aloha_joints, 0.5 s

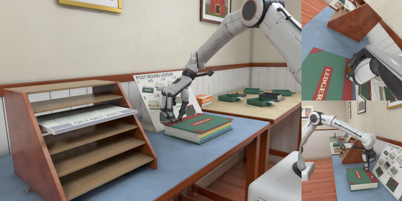R joints 22 40 77 14 86 -137, 673 -107 75, 0 0 -100, 27 96 0, 18, tips 20 46 176, 35 85 177, 9 86 178, -14 58 86, -30 57 77. Torso joints 473. Base. Camera -50 674 351, 74 -65 -18, -66 -75 -2
[0.385, 0.698, 1.343, 0.247, 1.493, -2.385, 0.13, 0.020, 0.046, 0.176, 0.035, 0.085, 0.177, 0.009, 0.086, 0.178, -0.014, 0.058, 0.086, -0.030, 0.057, 0.077, 0.473, 0.000, 0.000, 0.000]

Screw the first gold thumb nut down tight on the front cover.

[0.393, 0.616, 1.483, 0.383, 1.281, -2.192, 0.01, 0.026, 0.078, 0.164, 0.031, 0.069, 0.172, 0.008, 0.069, 0.171, -0.014, 0.059, 0.080, -0.030, 0.059, 0.073, 0.472, 0.000, 0.000, 0.000]
